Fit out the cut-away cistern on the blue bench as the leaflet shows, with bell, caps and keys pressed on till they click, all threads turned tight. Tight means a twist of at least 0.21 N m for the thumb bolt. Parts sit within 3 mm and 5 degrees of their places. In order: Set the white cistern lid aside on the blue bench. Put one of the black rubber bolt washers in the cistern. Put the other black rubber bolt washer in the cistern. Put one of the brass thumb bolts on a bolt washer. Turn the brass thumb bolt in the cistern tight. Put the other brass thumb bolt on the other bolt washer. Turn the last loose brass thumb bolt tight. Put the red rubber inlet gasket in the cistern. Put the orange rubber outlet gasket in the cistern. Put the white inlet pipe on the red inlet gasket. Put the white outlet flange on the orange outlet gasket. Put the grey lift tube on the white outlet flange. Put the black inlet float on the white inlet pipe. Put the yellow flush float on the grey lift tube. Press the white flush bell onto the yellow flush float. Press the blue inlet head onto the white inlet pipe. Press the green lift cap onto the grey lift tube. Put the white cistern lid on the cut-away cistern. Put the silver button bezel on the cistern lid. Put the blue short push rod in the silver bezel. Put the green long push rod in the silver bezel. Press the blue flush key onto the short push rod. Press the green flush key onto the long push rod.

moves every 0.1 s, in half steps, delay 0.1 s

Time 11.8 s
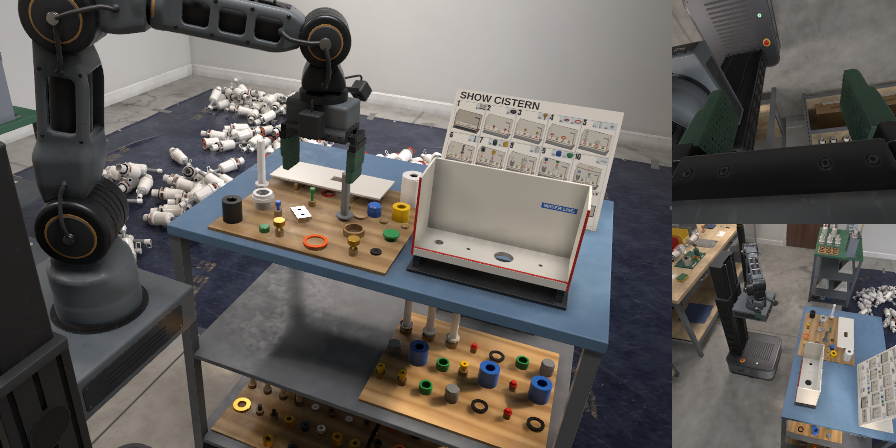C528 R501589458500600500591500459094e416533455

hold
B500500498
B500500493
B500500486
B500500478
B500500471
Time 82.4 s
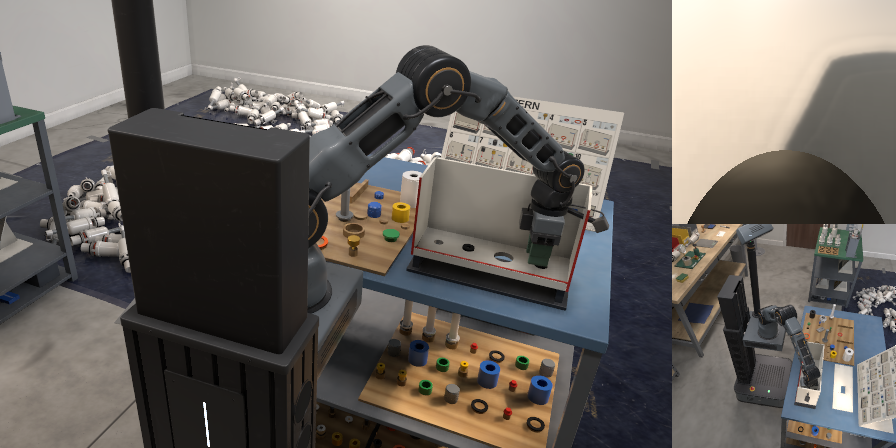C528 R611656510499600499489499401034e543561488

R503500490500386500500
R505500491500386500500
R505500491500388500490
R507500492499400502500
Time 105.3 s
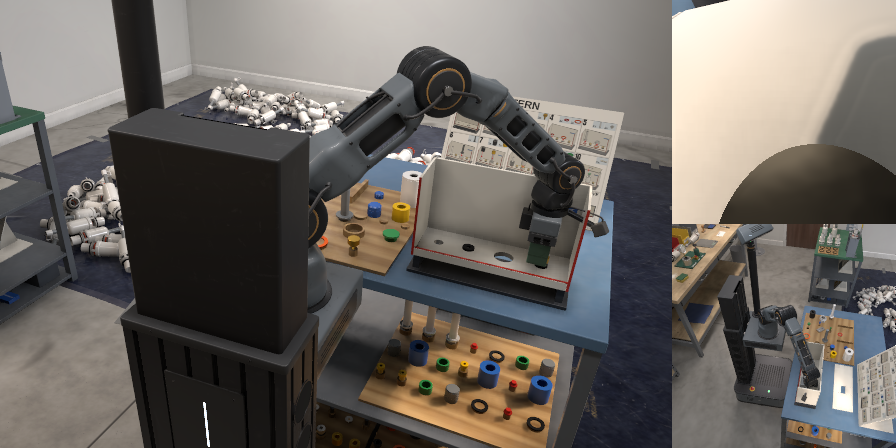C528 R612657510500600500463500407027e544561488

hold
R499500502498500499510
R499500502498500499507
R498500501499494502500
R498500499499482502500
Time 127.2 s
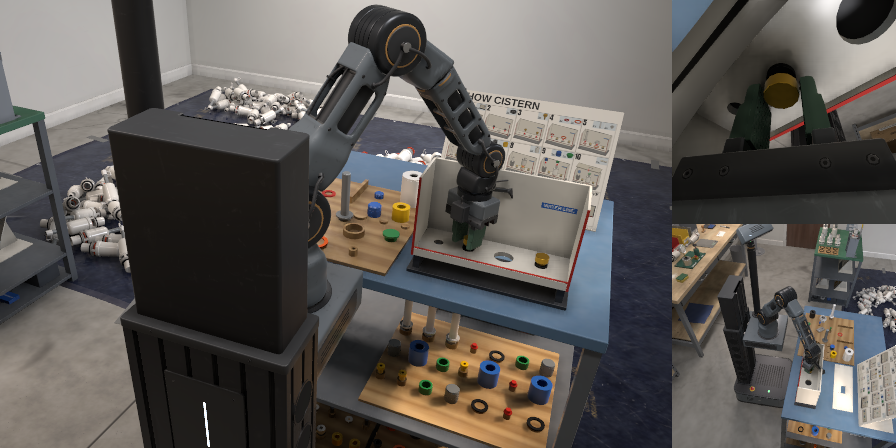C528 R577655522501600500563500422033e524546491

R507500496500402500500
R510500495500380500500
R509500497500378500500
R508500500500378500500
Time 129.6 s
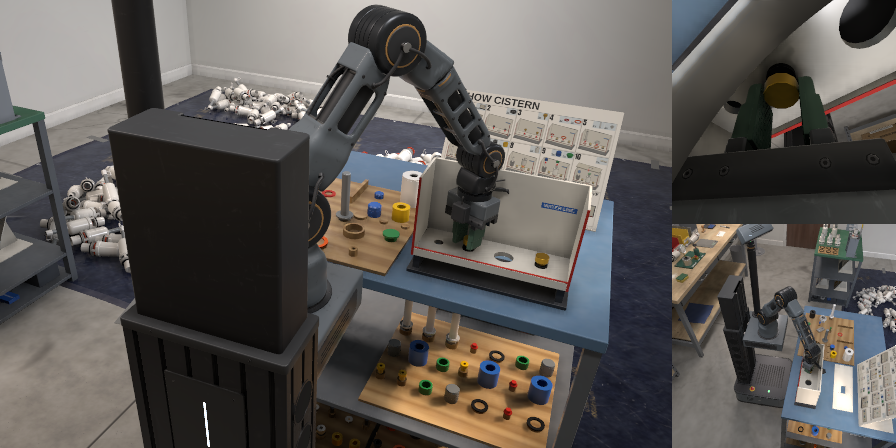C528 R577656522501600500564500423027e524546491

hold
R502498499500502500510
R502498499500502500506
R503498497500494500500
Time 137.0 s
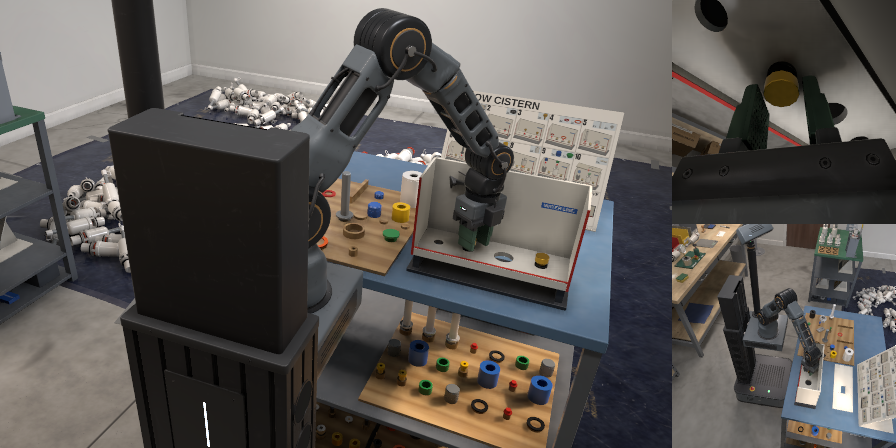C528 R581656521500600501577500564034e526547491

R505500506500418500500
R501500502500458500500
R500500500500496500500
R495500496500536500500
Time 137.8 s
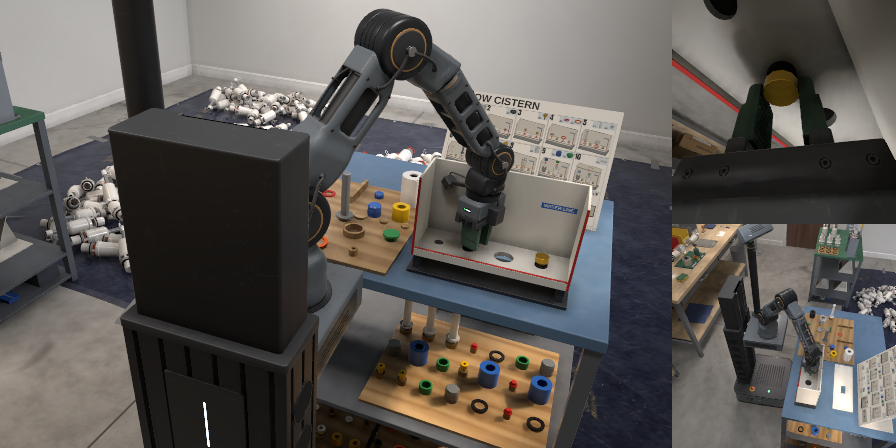C528 R581656521500600501579500561027e527547491

R490500499500626500500
R489500501500624500500
R491500503500624500500
R494500507500624500500
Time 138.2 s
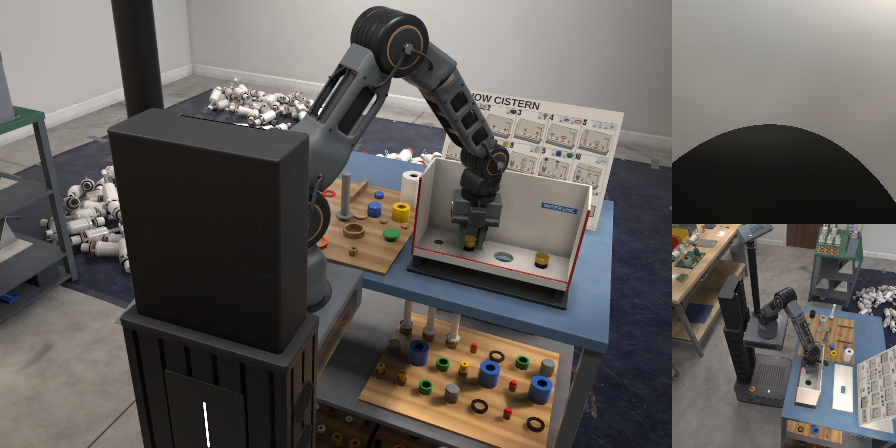C528 R578656520500600501597500476027e525546491

R496500507500614500510
R499500504501574498507
R503500503501530498500
R504500499502500501500
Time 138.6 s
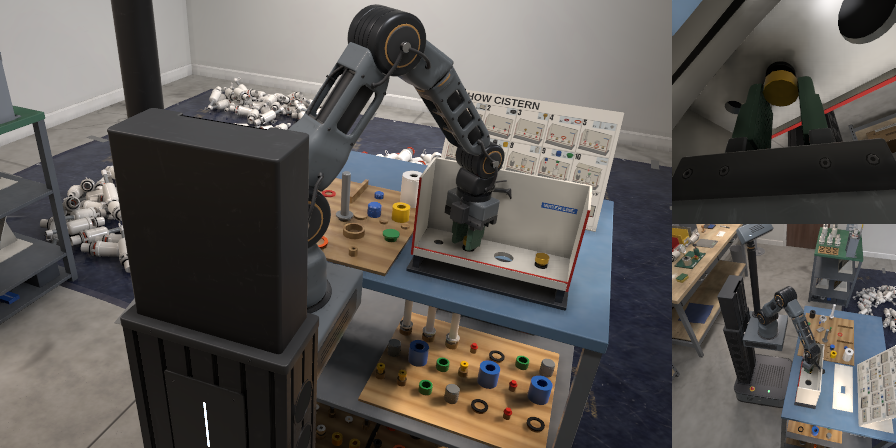C528 R577656521501600500562500422027e524546491

R505500497500478500500
R503500497500440500500
R506500495500402500500
R509500497500382500500
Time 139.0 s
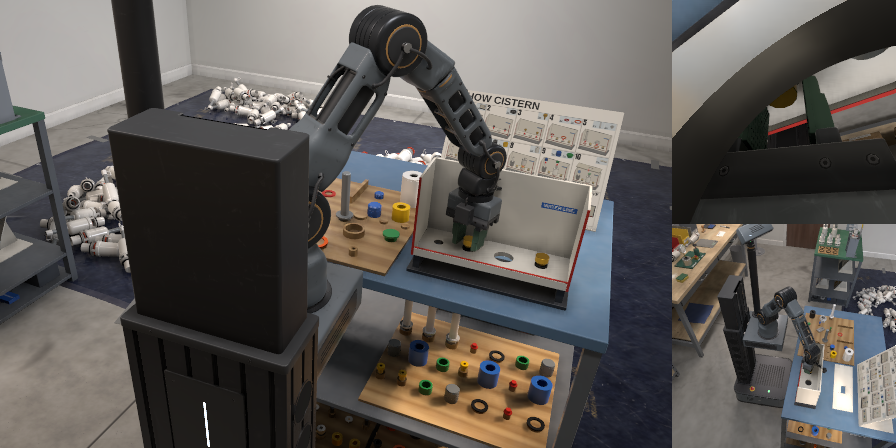C528 R578656521500600501582500443034e525546491

R511498497500378500500
R510500501500378500500
R510500503500378500500
R507500504500378500500
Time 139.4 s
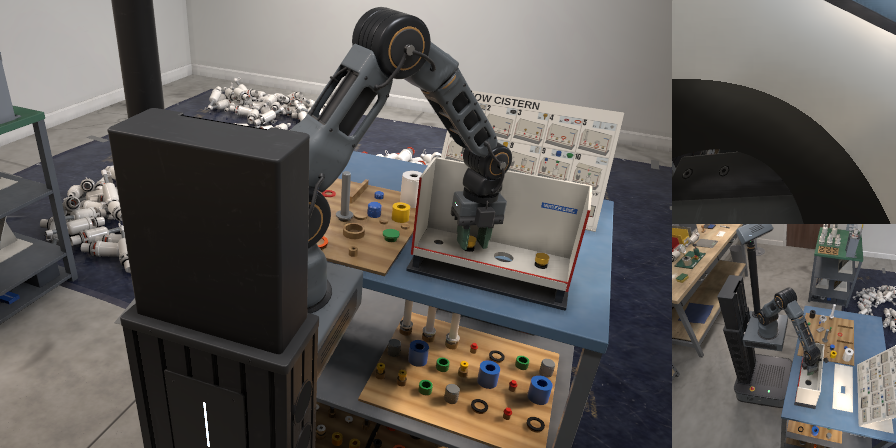C528 R580656520500600501597500525034e526547491

R507500504500380500490
R507500506500398500500
R505500506500418500500
R501500502500458500500
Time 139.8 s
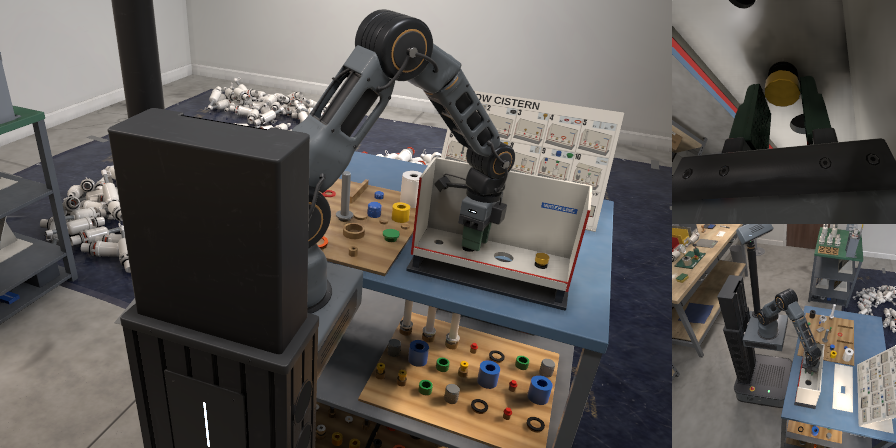C528 R582656522499600501550500587028e527548492

R498500499500496500500
R495500496500536500500
R493500494500568500495
R492500493500596500500
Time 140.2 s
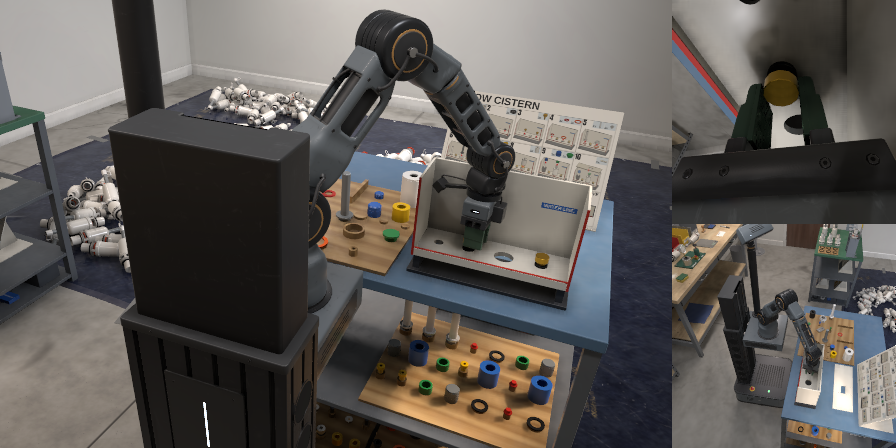C528 R582656522500600501553500584027e527548492

R492500493500614500500
R489500495500622500500
R490500497500624500500
R489500501500622500500
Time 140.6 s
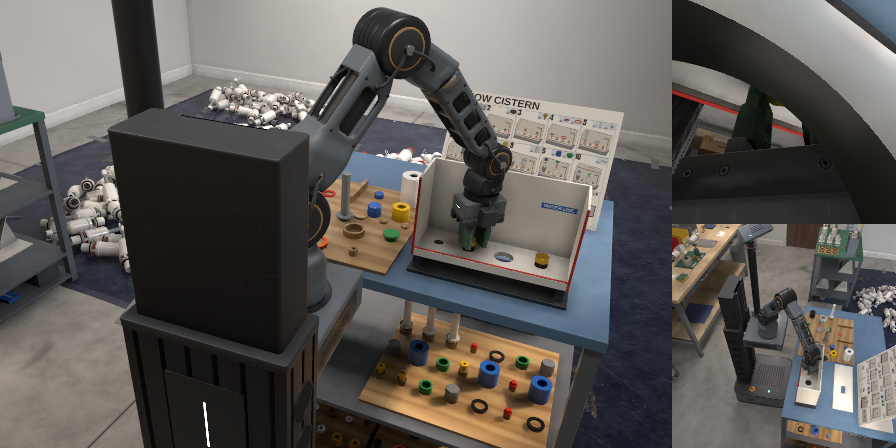C528 R580656520500600501598500520027e526547491

R491500503500622500500
R493500504500622500500
R496500507500616500500
R499500504500574500500
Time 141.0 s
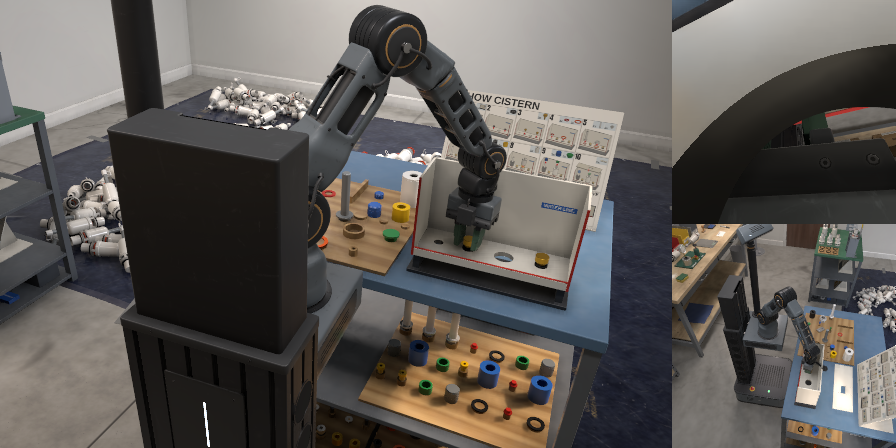C528 R577656521500600501578500437027e525546491

R504500501501530498500
R504500499
hold
R500500500500500500500
hold
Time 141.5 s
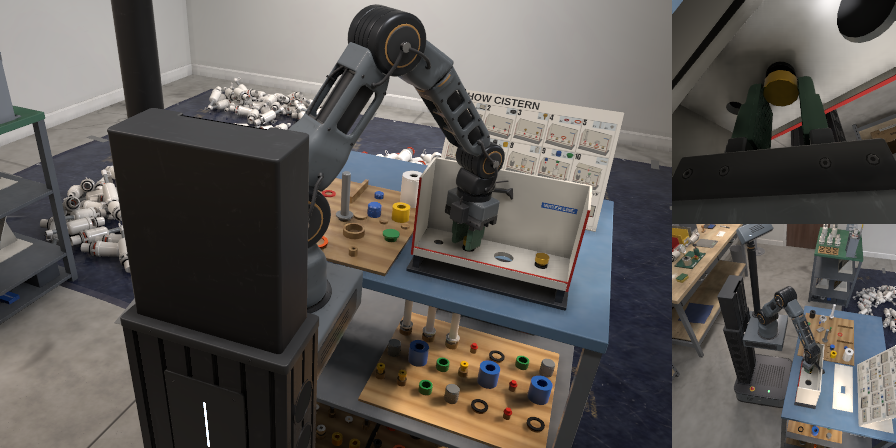C528 R577656521500600501562500421027e524546491

hold
hold
R502500499500500500510
R504500499500500500506
R505500497500494500500
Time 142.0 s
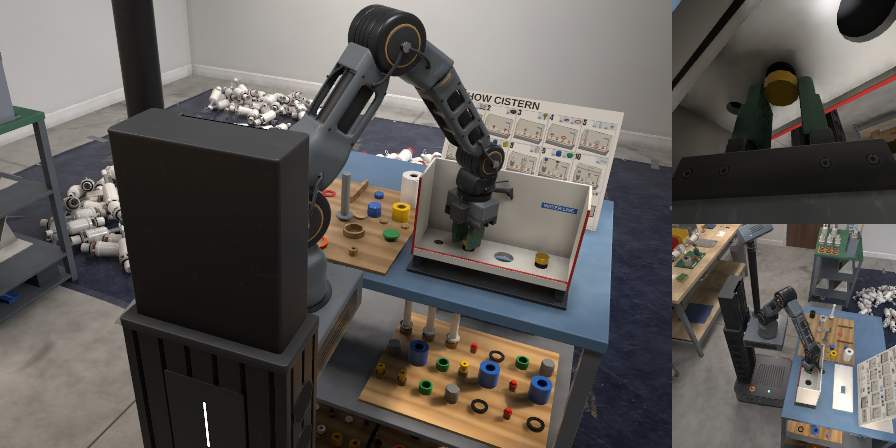C528 R577656521500600501562500421027e524546491

R505500497500478500500
R505500497500440500500
R505500497500402500500
R507500496500382500500
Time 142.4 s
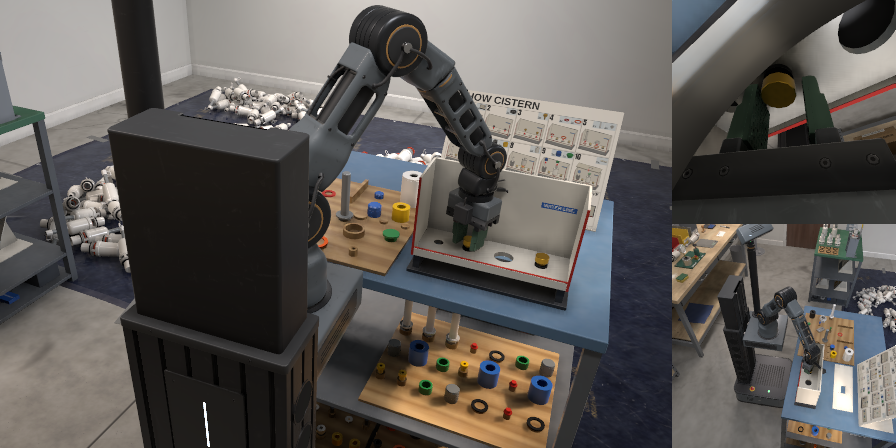C528 R578656521500600501576500435033e525546491

R509500498500378500500
R510500501500378500500
R510500503500376500500
R510500503500378500500
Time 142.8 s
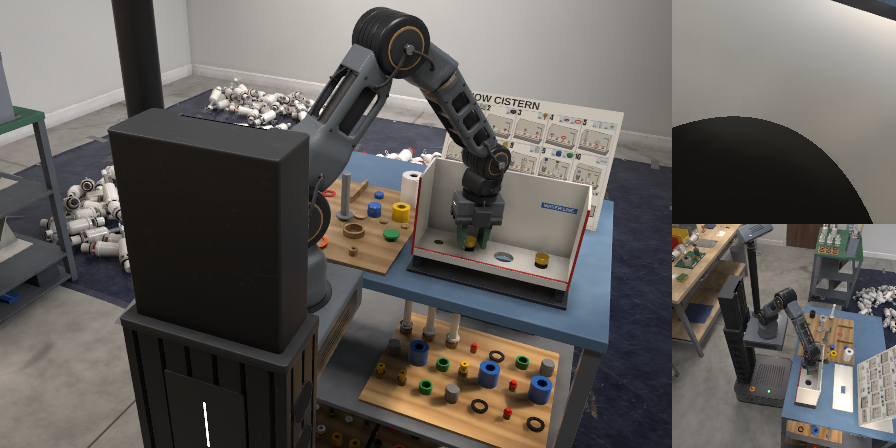C528 R580656521500600501599500515033e526547491

R509500505500382500491
R507500506500398500500
R503500505500418500500
R499500502500458500500
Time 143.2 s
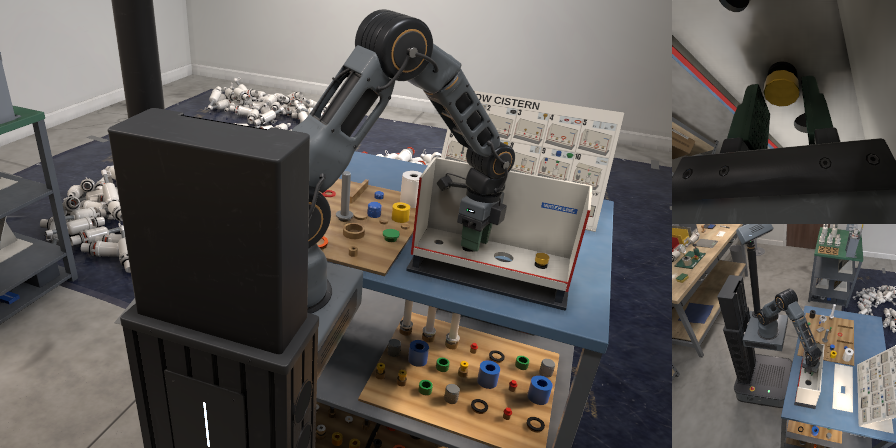C528 R582656521499600500555500583029e527548492

R498500499500496500500
R497500495500536500495
R495500494500566500500
R492500493500594500500
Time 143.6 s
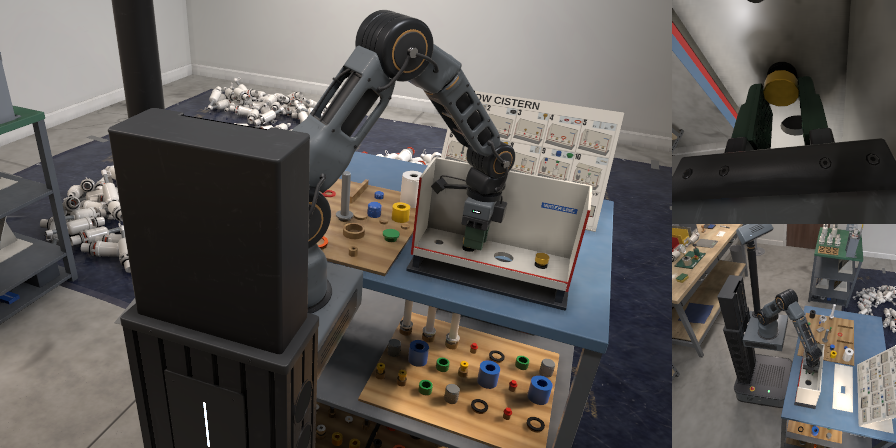C528 R582656522500600500548500588027e527548492

R492500493500614500500
R489500495500624500500
R490500497500622500500
R490500499500622500500
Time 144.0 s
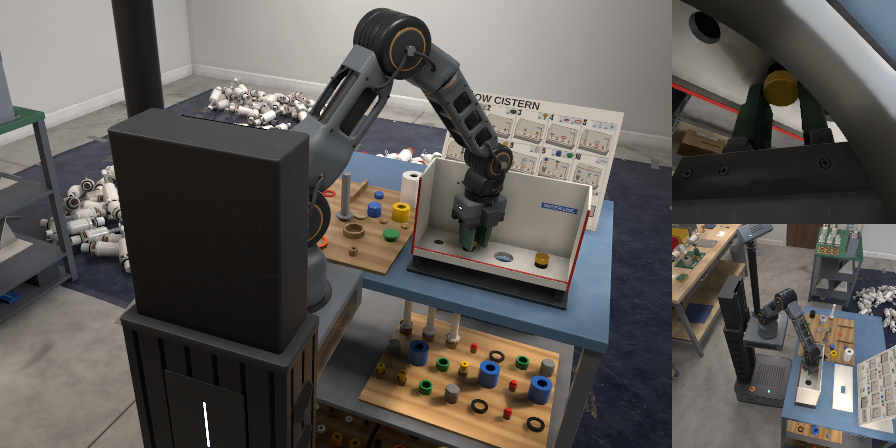C528 R580656520500600501595500530027e526547491

R491500502500622500500
R493500504500622500500
R494500507500616500510
R499500504500576500507
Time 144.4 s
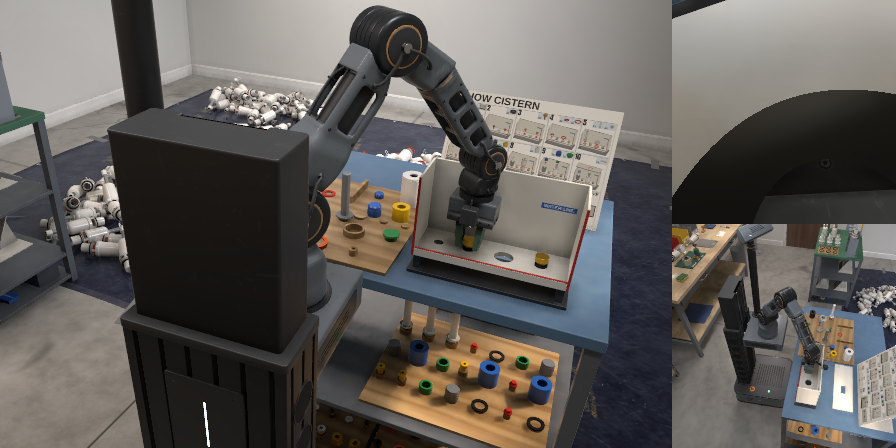C528 R578656521500600501584500446027e525546491

R502500501500532500500
R502500499500498500500
R501500498500478500500
R505500497500440500500
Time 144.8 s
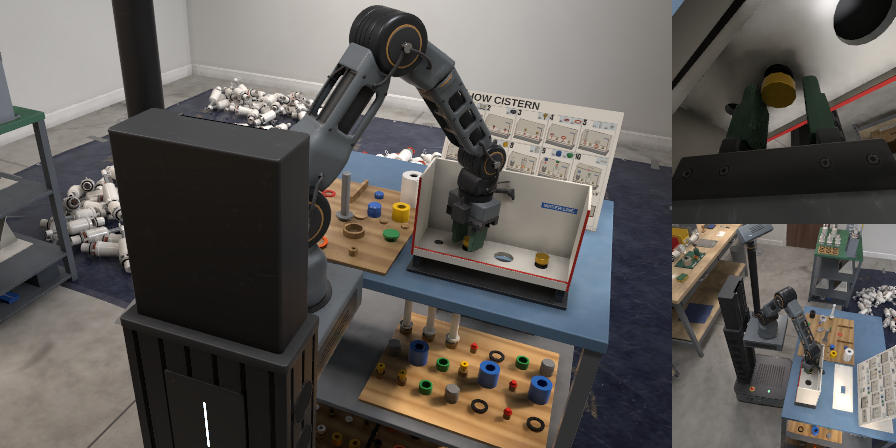C528 R578656521500600501563500422034e524546491

R507500496500402500500
R507500496500382500500
R509500498500378500500
R510500501500378500500
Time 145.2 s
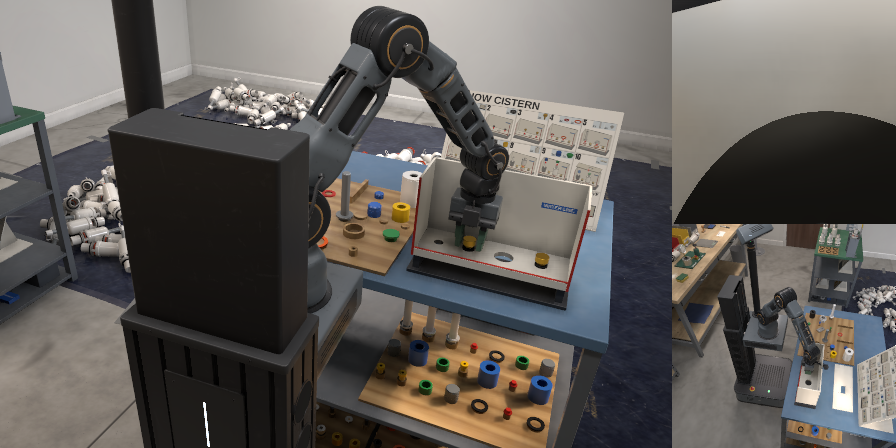C528 R579656520500600501596500472034e525546491

R510500503500378500500
R507500504500378500500
R509500505500380500490
R507500506500398500500
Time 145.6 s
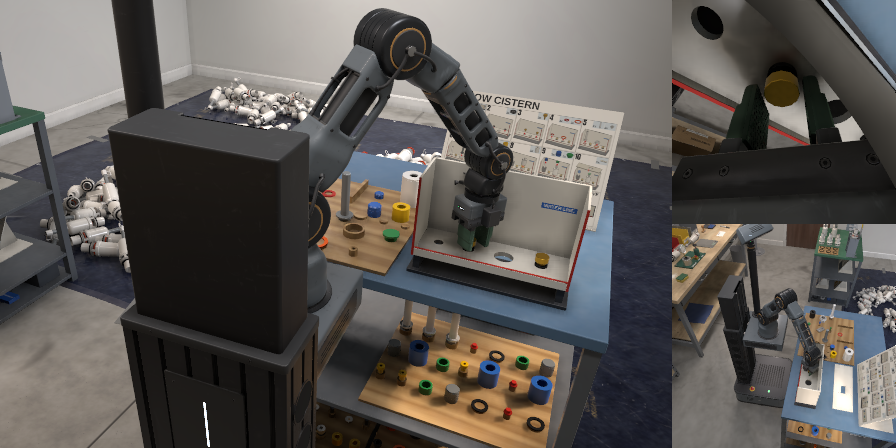C528 R581656521499600501583500556034e526547491

R503500505500420500500
R501500502500456500500
R498500499500494500500
R497500495500536500500
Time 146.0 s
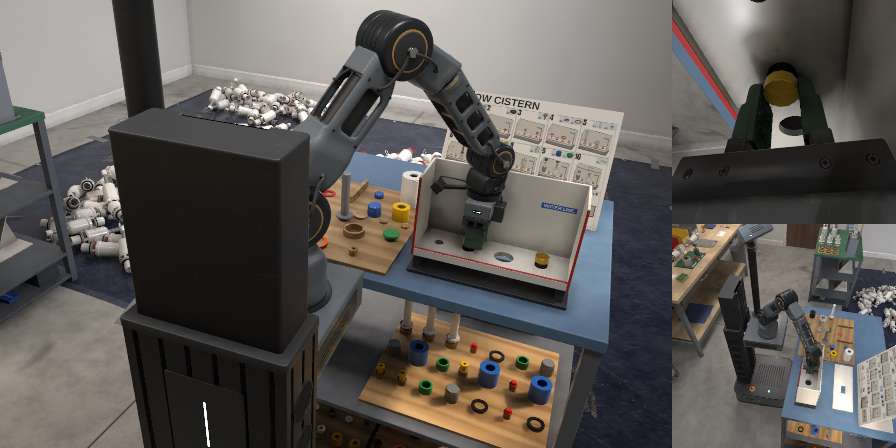C528 R582656522500600500539500592027e527548492

R495500494499568502500
R492500493500596500496
R492500493500614500500
R489500495500622500500
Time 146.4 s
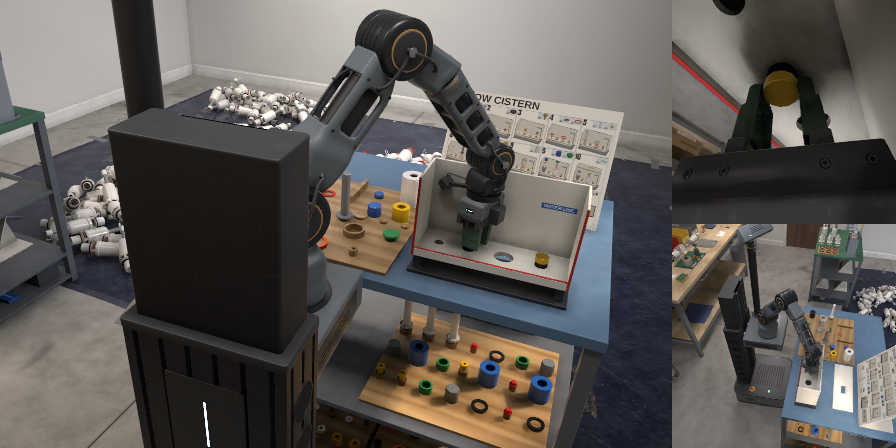C528 R581656521500600501573500568027e527548491

R490500497500624500500
R490500499500622500500
R491500502500624500500
R493500504500624500500
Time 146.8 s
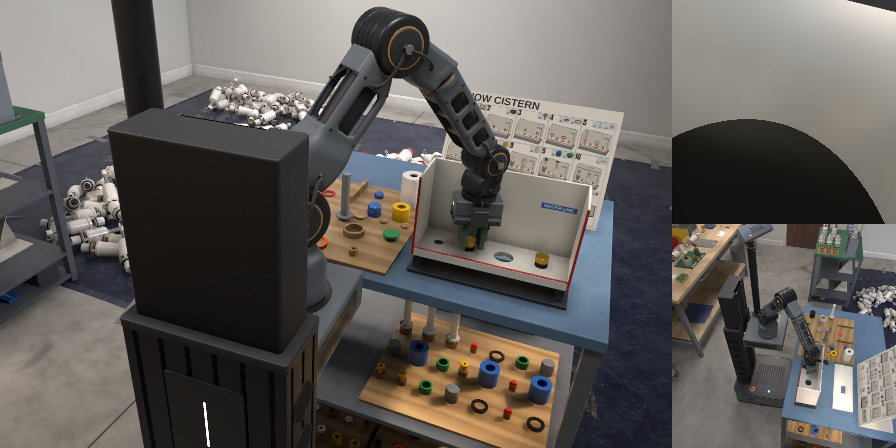C528 R579656520500600501599500487027e525547491

R494500505500614500500
R499500504500574500500
R502500501500530500500
hold
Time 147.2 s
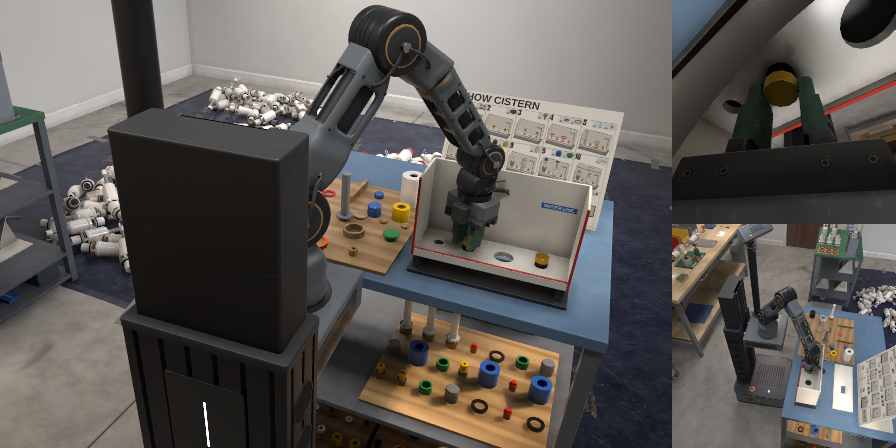C528 R577656521500600501564500423027e524546491

R504500499
R500500500
hold
hold
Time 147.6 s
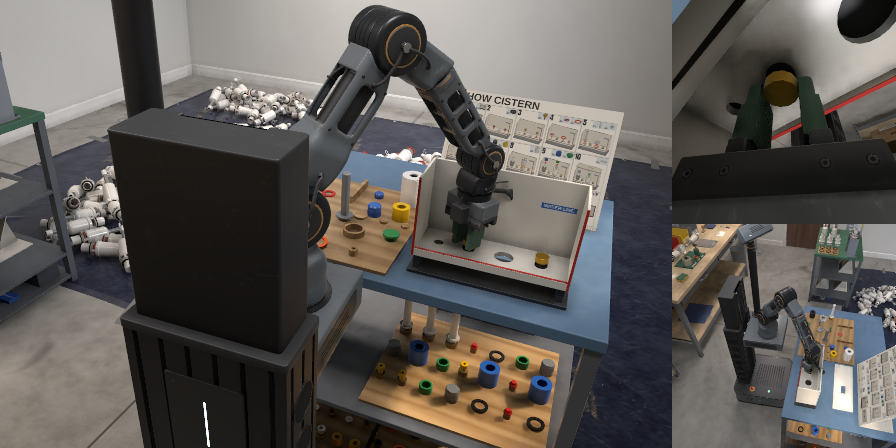C528 R577656521500600500562500421027e524546491

hold
R502500499500500500510
R504500499500500500507
R505500497501494498500
R505500497501478498500
R507500496500440500500
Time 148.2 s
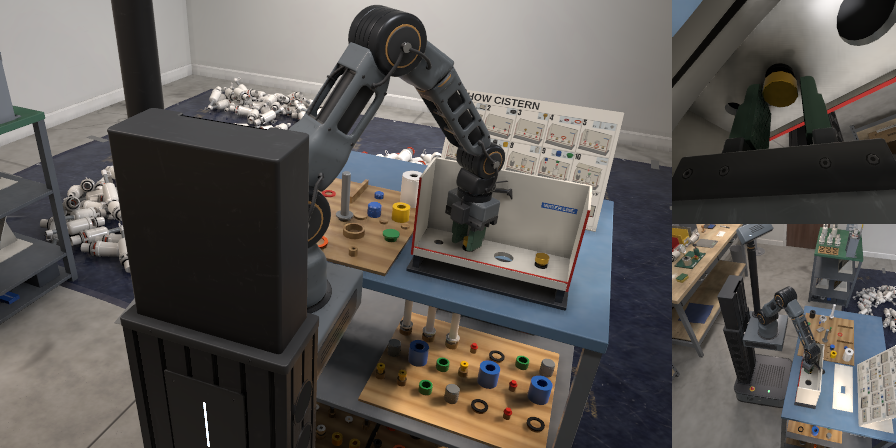C528 R577656521501600501564500424035e524546491

R507500496500402500500
R509500497500382500500
R509500498500380500500
R508500500500378500500
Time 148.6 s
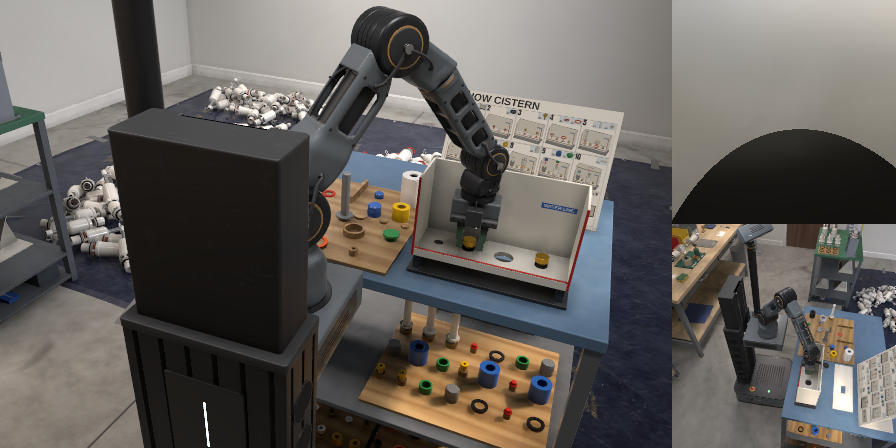C528 R579656520500600501598500482034e525546491

R510500501500376500500
R510500503500378500500
R508500507500380500490
R504500507500398500500
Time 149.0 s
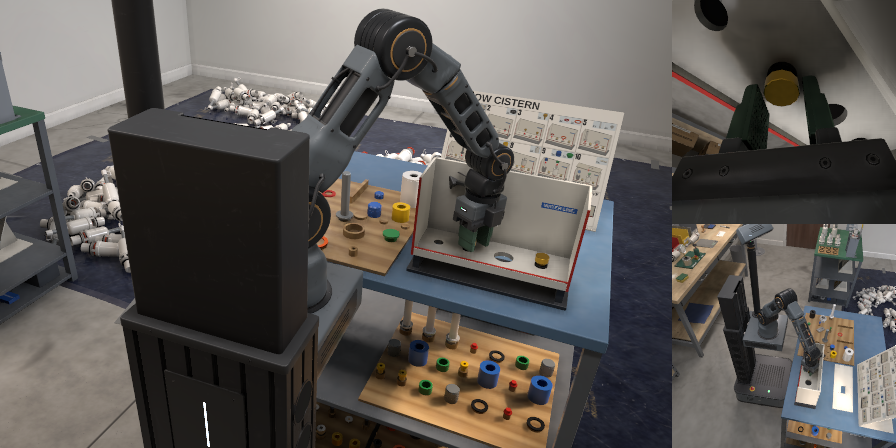C528 R581656521499600501577500564034e527547491

R503500505500418500500
R501500502500456500500
R500500500500496500500
R497500495500536500500
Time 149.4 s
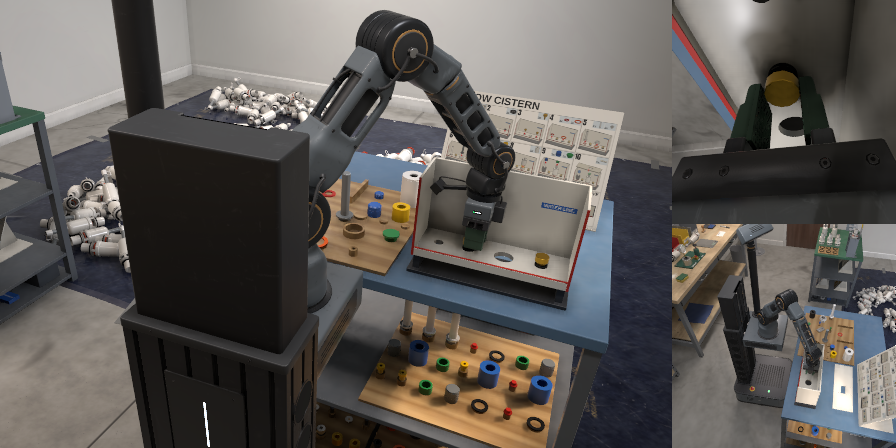C528 R582656522499600501539500592027e527548492

R496500493500566500500
R494500492500594500500
R492500493500614500496
R491500495500622500500
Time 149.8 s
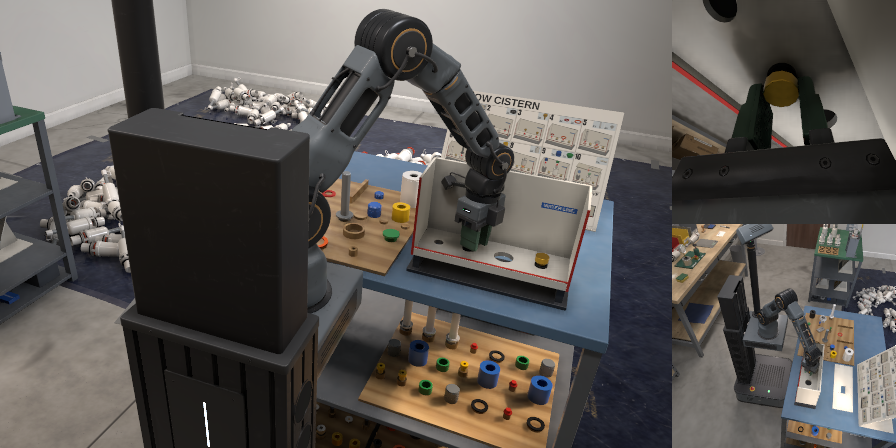C528 R581656521500600501580500561027e527548491

R490500497500624500500
R490500499500622500500
R491500502500622500500
R493500504500624500500
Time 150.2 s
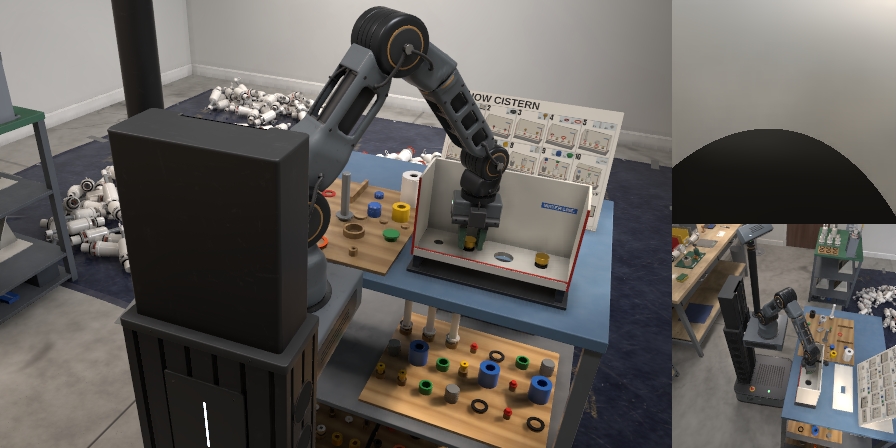C528 R579656520500600501597500477027e525547491

R494500505500616500510
R499500504500574500507
R502500501500532500500
R504500499500500500500
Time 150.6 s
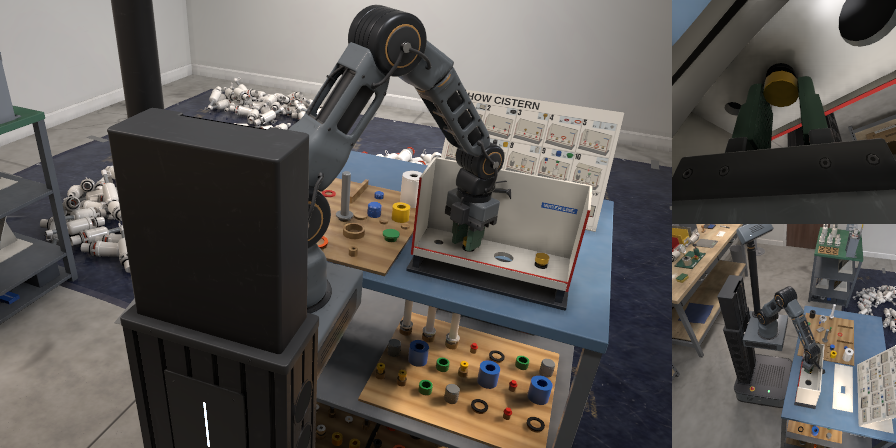C528 R577656521501600501563500422027e524546491

R505500497500478500500
R505500497500438500500
R506500495500402500500
R507500496500382500500
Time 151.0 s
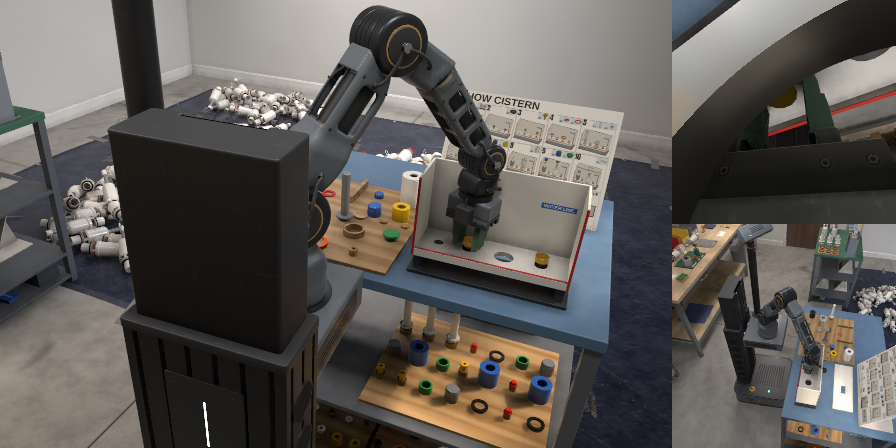C528 R578656521501600501582500443034e525546491

R509500497500378500500
R510500501500376500500
R510500503500378500500
R509500505500376500500
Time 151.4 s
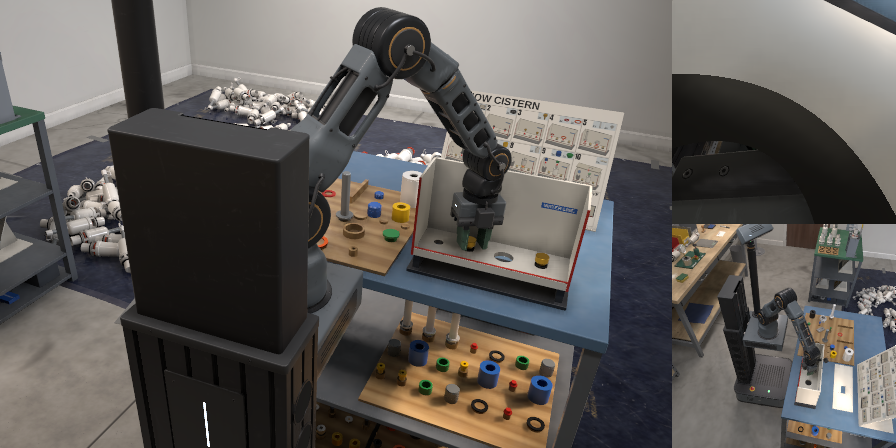C528 R580656521500600501597500526034e526547491

R507500504500380500490
R507500506500398500500
R505500506500420500500
R501500502500456500500
